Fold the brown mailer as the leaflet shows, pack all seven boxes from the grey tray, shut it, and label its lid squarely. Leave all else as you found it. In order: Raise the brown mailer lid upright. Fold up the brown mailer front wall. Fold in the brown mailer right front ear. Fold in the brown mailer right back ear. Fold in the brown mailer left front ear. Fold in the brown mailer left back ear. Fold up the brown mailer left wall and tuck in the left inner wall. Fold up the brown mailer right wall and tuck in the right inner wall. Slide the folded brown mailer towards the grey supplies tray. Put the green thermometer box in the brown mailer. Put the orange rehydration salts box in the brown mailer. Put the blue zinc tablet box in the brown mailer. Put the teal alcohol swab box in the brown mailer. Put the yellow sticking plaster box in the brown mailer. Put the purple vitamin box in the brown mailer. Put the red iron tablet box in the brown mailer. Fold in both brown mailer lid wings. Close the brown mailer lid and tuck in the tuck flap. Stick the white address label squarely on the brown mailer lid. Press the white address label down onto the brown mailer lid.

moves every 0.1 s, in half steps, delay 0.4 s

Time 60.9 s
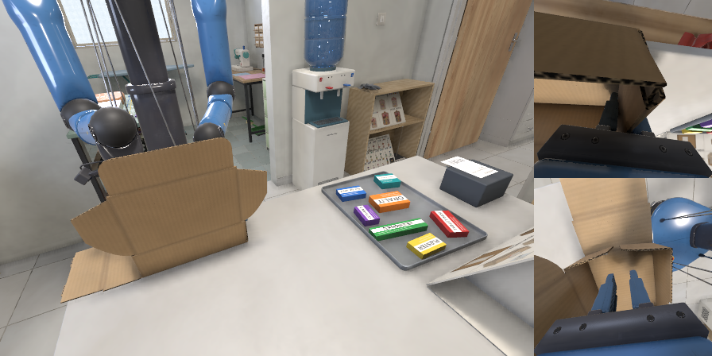C530 R426593364500600500463500593026e372543422 L476607378528586458592488537020e458545482

L500500500502500499491
L501502502501500497492
L501502502500498500492
L503500501498498505492
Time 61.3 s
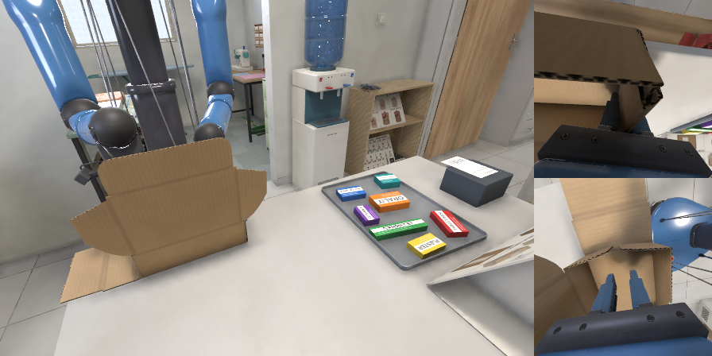C530 R426593364500600500463500593026e372543422 L476606377527586457592489537016e458545482

L503500501497500506500
L504502503497500506500
L501502502498500508500
L501498502496500509500
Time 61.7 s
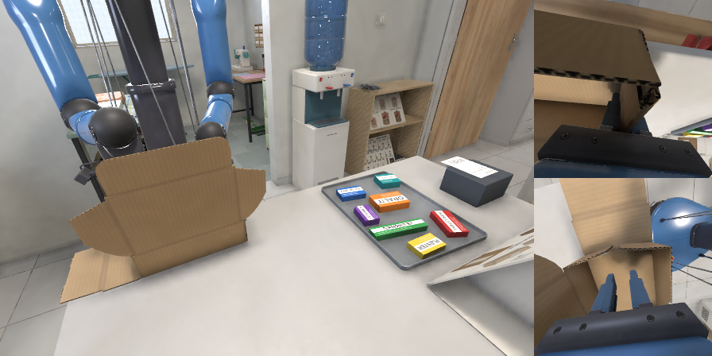C530 R426593364500600500463500593026e372543422 L476606377523587456592494538014e457545482

L500496500497500506500
L500498500497500504500
hold
hold
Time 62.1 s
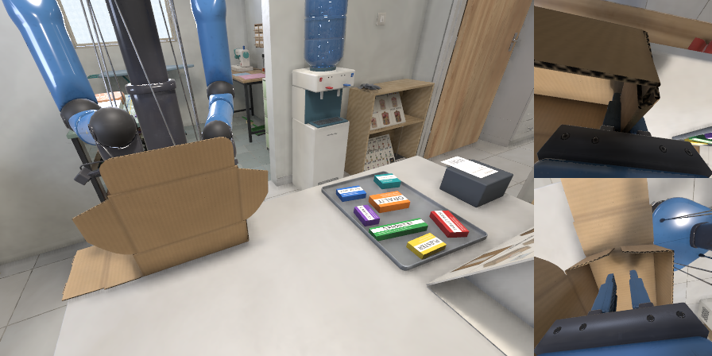C530 R426593364500600500463500593026e372543422 L476606378519587454593500538013e457545483

L504500503504500491509
L509504504507500484500
L506510503503500489500
L505518504
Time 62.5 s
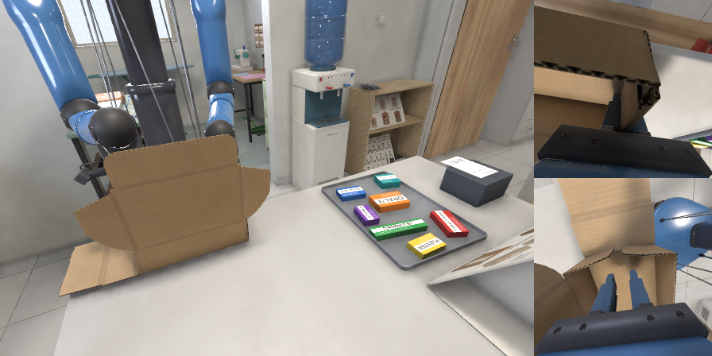C530 R426593364500600500463500593026e372543422 L477606378517587453593503538013e457545484

L501520502503500496500
L501528502
L501534502
L501540502
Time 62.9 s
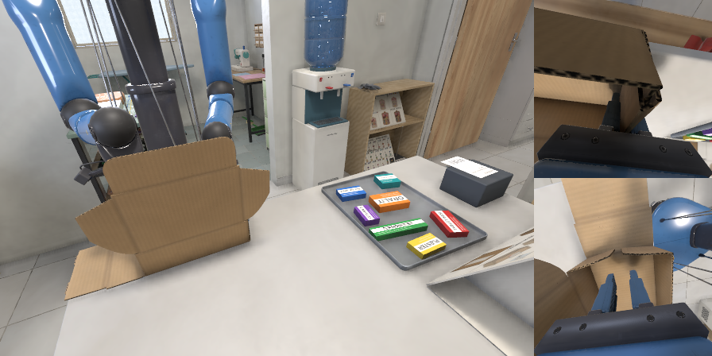C530 R426593364500600500463500593026e372543422 L478607378523586455593495538015e457545483

hold
L503536501
hold
hold
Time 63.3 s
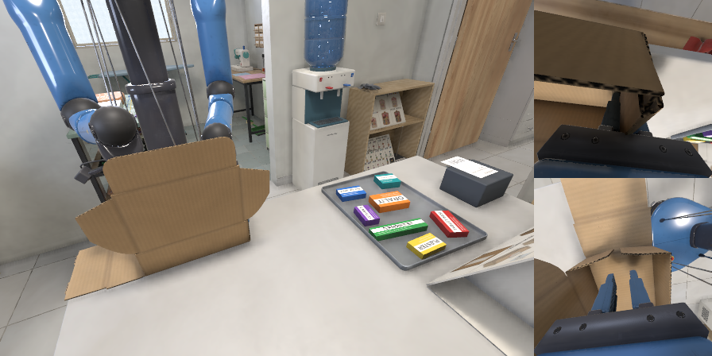C530 R426592365500600500462500593026e372543422 L478608378522587456593496538015e457545482

hold
hold
hold
hold
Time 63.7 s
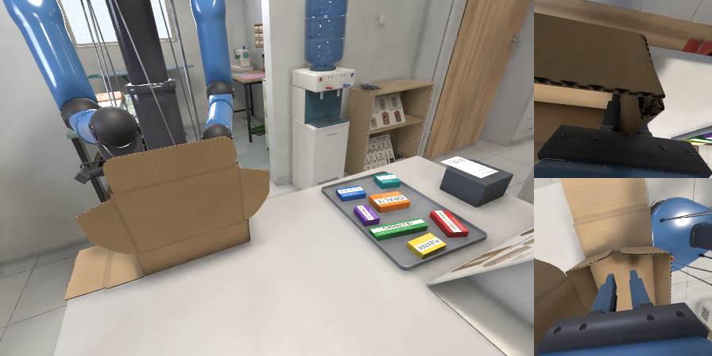C530 R426592365500600500463500593026e372543422 L478609379522588457593496538015e457545482

hold
hold
hold
hold
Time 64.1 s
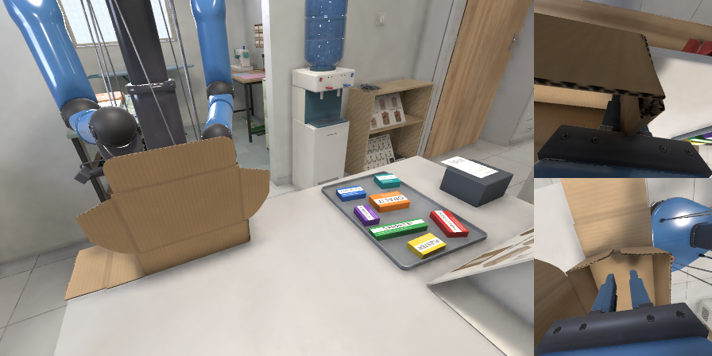C530 R426592365500600500463500593026e372543422 L478609379522588457593496538015e457545481

hold
hold
hold
hold
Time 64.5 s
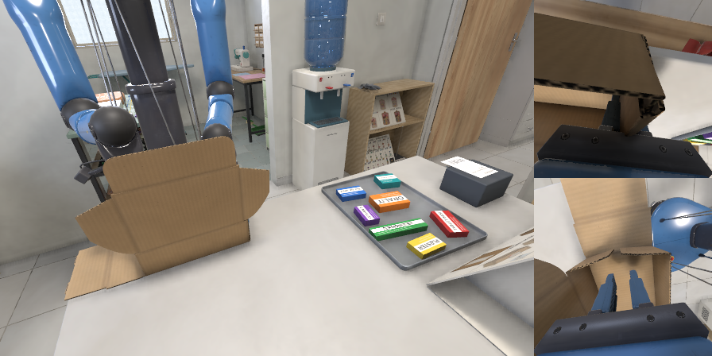C530 R426592365500600500463500593026e372543422 L478609379522588458593495538015e457545481

hold
hold
hold
hold
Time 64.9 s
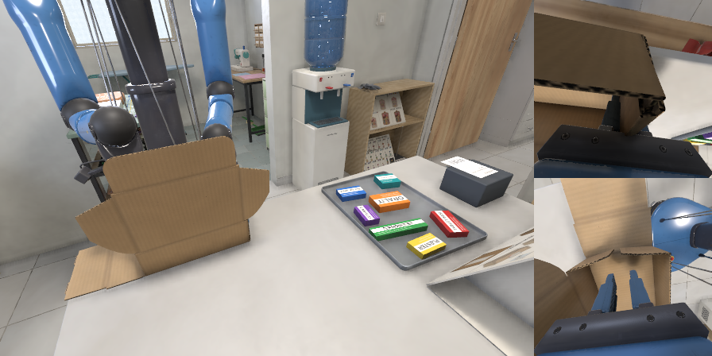C530 R426592365500600500463500593026e372543422 L478609379522588458592495538015e457545481

hold
hold
hold
hold
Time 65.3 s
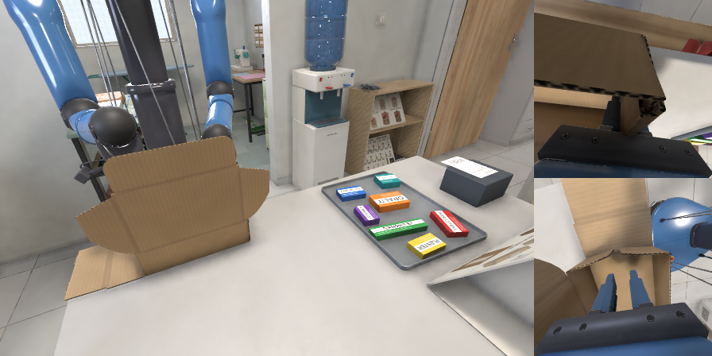C530 R426592365500600500463500593026e372543422 L478609379522588458592495538015e457545481

R494470494502504499500 L502522499494502501490
R480444493503514494492 L499514498493502504500
R449464490509540483500 L502512499
R417498487518566474485 L502512499
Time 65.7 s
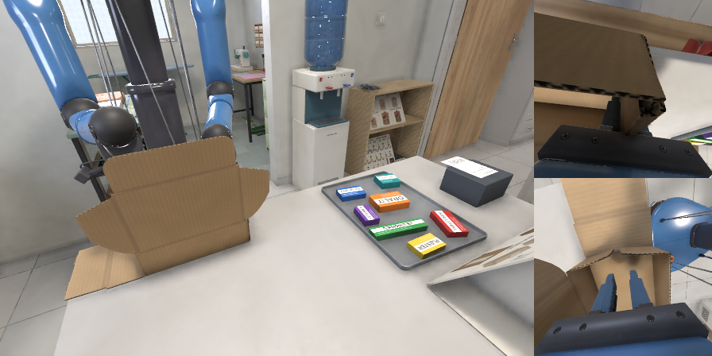C530 R426592365500600500463500593026e372543422 L478609379522588458592495538015e457545481

R401514486520578470500
R400516485519580469489
R402516481517578470500
R403520483520576470495
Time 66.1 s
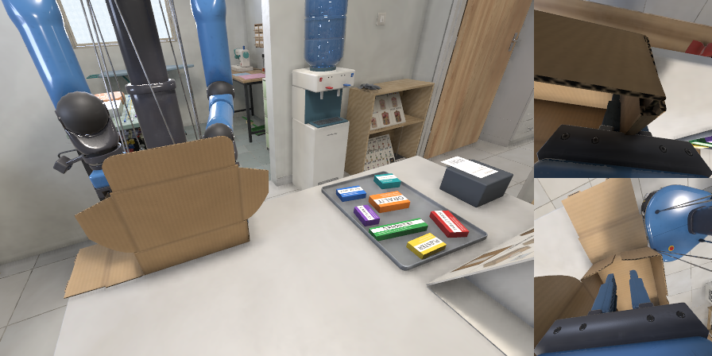C530 R418585363509599504483498599025e368544423 L477609378519588457593499538014e457545482

R411532488526572465500
R420546492532566459500
R430562498537560455500
R438570500539554451500
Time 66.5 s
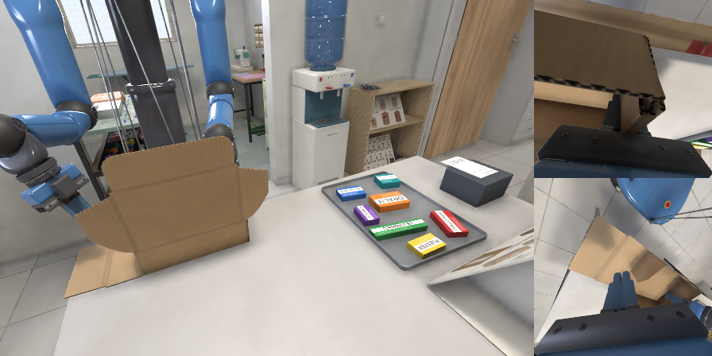C530 R393589359539592504545477586000e359545435 L477609378519588456593499537013e457545482

R445568501537548452500
R450562500535542456500
R462548501527532467500
R482524501512516484500
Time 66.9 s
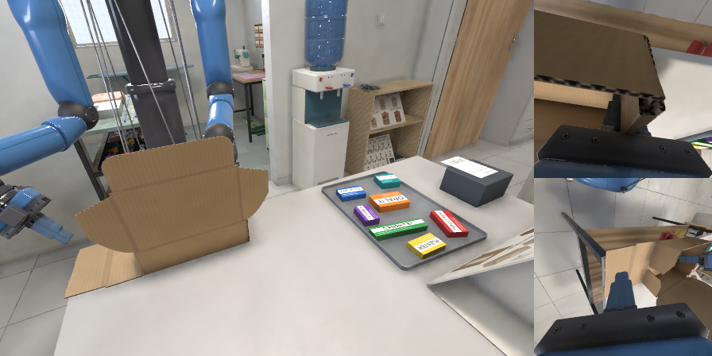C530 R377601359570571501562438548000e358545433 L477609378519588456593499537013e457545482

hold
hold
R502500499501500502500
hold
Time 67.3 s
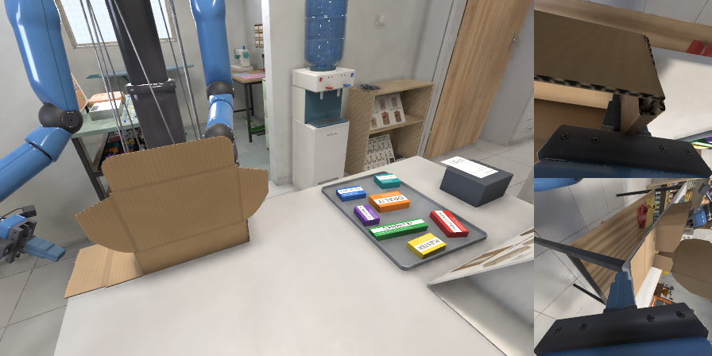C530 R369611359586551494551417521000e353544425 L477609378519588456593499537013e457545482

hold
hold
hold
R503502498
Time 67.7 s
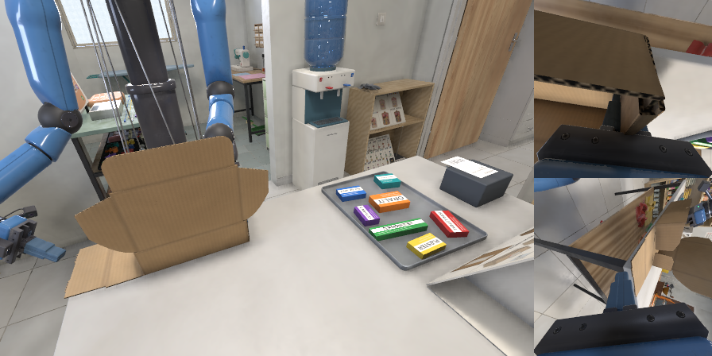C530 R369611359586551494552417521000e353544425 L477609378519588456593499537013e457545482

hold
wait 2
R524534510500508491500
R548564521500514484500
R568556528501510486500
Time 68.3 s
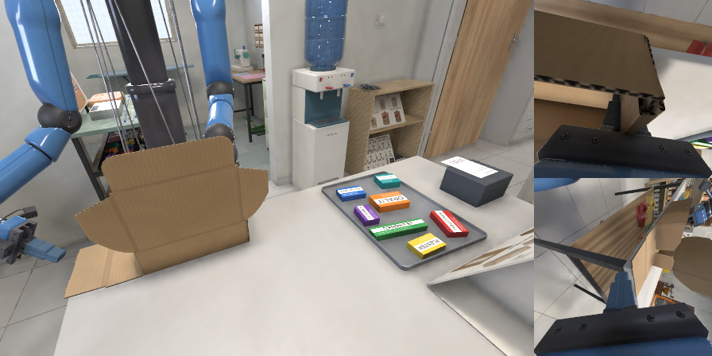C530 R369611359585552494552417521000e353544425 L477609378518588456593499537013e457545482

R581528530500506491500
R591512536502504495500
R591500536503500496500
R564480524503494498500
